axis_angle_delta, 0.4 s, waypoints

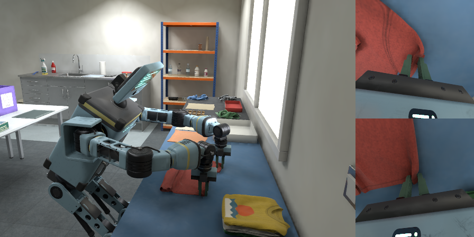R 602 -199 14, 0 0 -100, 100 0 0, 16. L 671 95 14, 1 0 -100, 100 1 1, 18. Base. Camera 662 -1271 662, -16 95 -27, 99 17 2

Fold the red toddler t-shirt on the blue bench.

right position: -0.5 0.0 -0.2; rotation: -0.64 0.76 -0.11 0.1; gripper: 0.9
left position: -0.6 0.0 -0.4; rotation: 0.62 0.78 0.04 0.6; gripper: 0.9
base: 0.0 0.0 0.0
